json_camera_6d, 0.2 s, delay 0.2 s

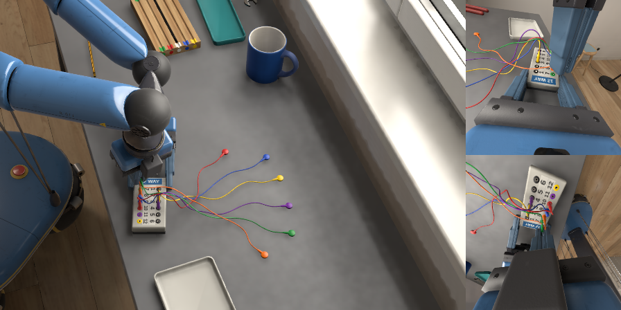R -171 34 1400, -17 45 88, -84 39 -37, 5. L -154 52 1442, 1 97 -25, -100 0 -7, 60. Camera 1205, 6 -61 -79
{"right": {"position": [-0.171, 0.034, 1.400], "rotation": [0.507, 0.803, -0.314, -0.844, 0.391, -0.367], "gripper": 0.005}, "left": {"position": [-0.154, 0.052, 1.442], "rotation": [0.066, -0.250, -0.966, -0.998, -0.003, -0.068], "gripper": 0.060}}

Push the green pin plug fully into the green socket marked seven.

{"right": {"position": [-0.172, 0.042, 1.409], "rotation": [0.507, 0.803, -0.312, -0.844, 0.390, -0.367], "gripper": 0.000}, "left": {"position": [-0.155, 0.057, 1.449], "rotation": [0.068, -0.222, -0.973, -0.998, -0.004, -0.069], "gripper": 0.050}}
